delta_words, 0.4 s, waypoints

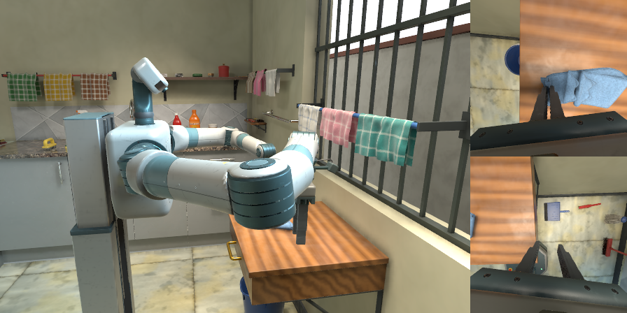R 177 411 776, 0 100 0, -2 0 -100, 47. L 137 537 1264, 2 100 -3, 38 -4 -93, 7. Base. Camera 1372, 0 23 97, 100 1 0

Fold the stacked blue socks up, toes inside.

R right 0 L right 1 down 3 near 3 tipaway 0 close 1 B500500500
